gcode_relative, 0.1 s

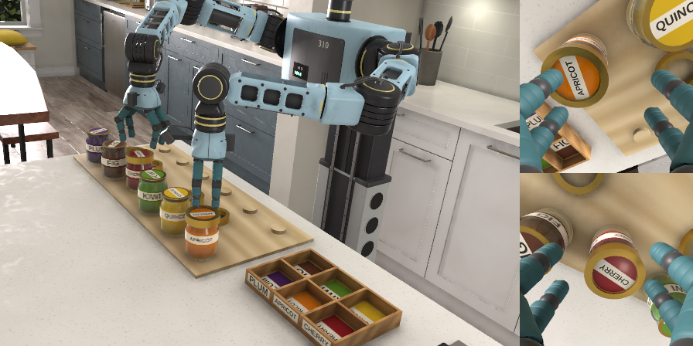R 544 -130 130, 0 0 -100, -52 86 0, 70, tips 19 -43 131, 19 43 131, -19 43 131, -19 -43 131. L 565 211 130, 0 0 -100, -54 -84 0, 71, tips 19 44 131, 19 -43 131, -19 -43 131, -19 43 131. Base. Camera 1081 1021 576, -58 -72 -38, -80 59 9

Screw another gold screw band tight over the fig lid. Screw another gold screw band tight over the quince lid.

T1 G91 G1 X-5.5 Y-7.1 Z0.0 A0.0 B-0.1 C10.2 S69.9
T2 G91 G1 X-6.4 Y-7.4 Z0.0 A0.0 B-0.1 C11.8 S70.5
